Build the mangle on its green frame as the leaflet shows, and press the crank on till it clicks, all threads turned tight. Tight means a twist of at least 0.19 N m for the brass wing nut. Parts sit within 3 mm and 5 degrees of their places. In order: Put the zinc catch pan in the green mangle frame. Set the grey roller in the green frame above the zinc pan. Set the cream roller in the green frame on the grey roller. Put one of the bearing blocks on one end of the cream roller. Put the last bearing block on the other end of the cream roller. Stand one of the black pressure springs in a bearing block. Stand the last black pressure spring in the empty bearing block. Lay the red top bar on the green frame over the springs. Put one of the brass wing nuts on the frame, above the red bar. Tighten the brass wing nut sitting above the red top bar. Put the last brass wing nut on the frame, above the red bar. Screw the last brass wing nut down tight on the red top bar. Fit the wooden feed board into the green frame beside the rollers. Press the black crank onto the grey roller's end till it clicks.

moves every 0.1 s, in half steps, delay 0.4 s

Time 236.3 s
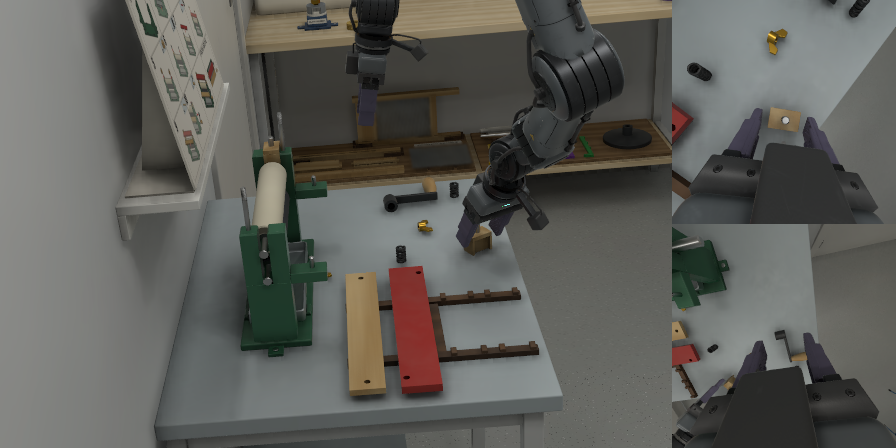C527 R498681710482598500499500600054e547578774 L544719656476587544587500549060e567616563

hold
L500500500500500500460
L500500500500500500490
L500500500500500500490
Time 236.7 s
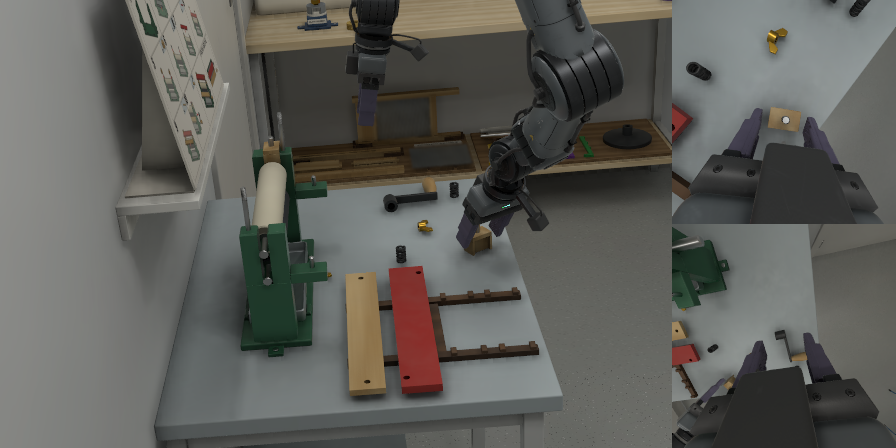C527 R498681710482598500499500600054e547578774 L544720656476587544587500549060e567616563

L500500500500500500490
hold
hold
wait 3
L500474500
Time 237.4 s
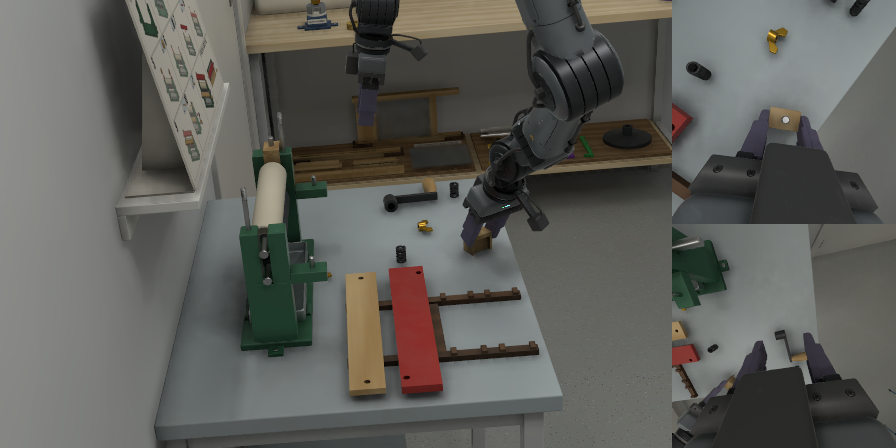C527 R498681710482598500499500600054e547578774 L544720656476587544587500549041e567616563

L498450498
L492448490500498500500
L478454484500492500500
L458460474498486498500
L442464462498480498500
L428460450498474498500e494490464
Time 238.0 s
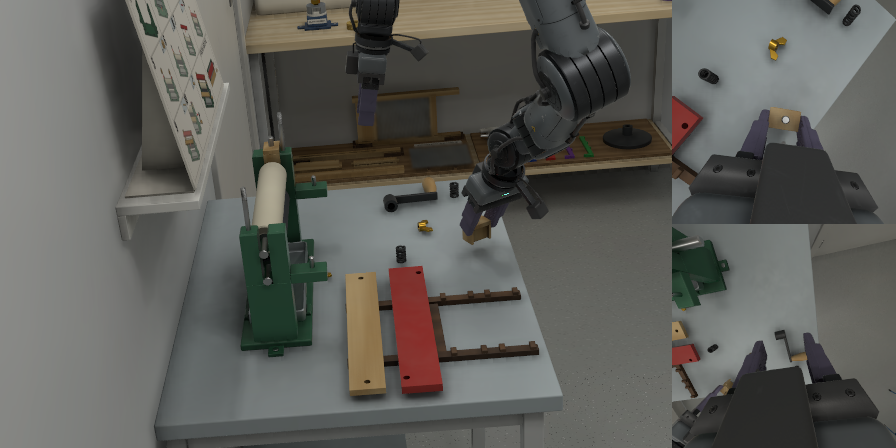C527 R498681710482598499499500600054e547578774 L544713655476587544587500549041e568615560

L420456442496470498500e492490462
L414454438496468498500
L414452438498470498500
L414452438498470498500
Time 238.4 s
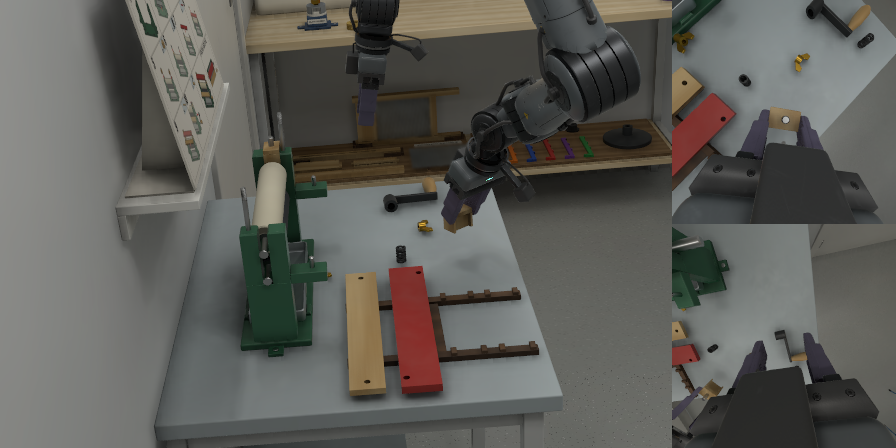C527 R498681710482598499499500600054e547578774 L534704648472587539581499559041e569612553

L414454438496468498500
L414454440496468498500
L414452440498470500500
L414452438500470502500
